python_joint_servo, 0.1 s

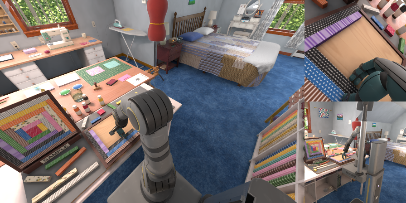R joints 34 8 23 134 0 26 -10, 366 -38 38, -40 2 -92, 92 -1 -40, 27, tips 12 18 105, 20 57 105, 5 58 105. Torso joints 554. Base. Camera -5 99 670, 49 -52 -69, -73 -69 0
arm.servo_j([0.585, 0.131, 0.406, 2.333, 0.007, 0.460, -0.172])
arm.gripper.move(0.027)
arm.move_thumb(0.012, 0.018, 0.105)
arm.move_index(0.020, 0.057, 0.105)
arm.move_middle(0.005, 0.058, 0.105)
torso.move(0.554)
base.move(0.000, 0.000, 0.000)

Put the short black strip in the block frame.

arm.servo_j([0.587, 0.123, 0.408, 2.332, 0.013, 0.468, -0.176])
arm.gripper.move(0.029)
arm.move_index(0.020, 0.061, 0.105)
arm.move_middle(0.005, 0.060, 0.105)
